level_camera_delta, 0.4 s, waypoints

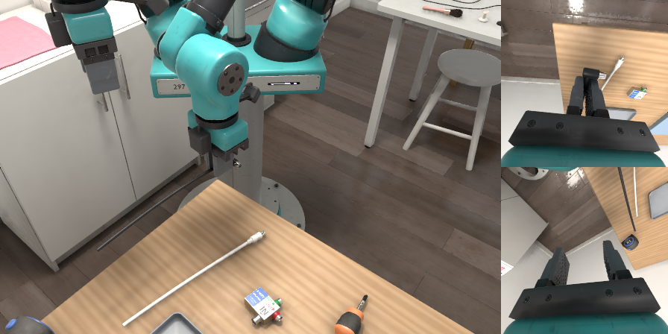R -222 334 564, 0 100 1, 45 1 -89, 56. L -52 516 564, 0 100 0, 70 0 -71, 8. Camera 647, 0 68 73, 100 0 0

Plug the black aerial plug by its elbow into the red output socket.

L531494453499448500492
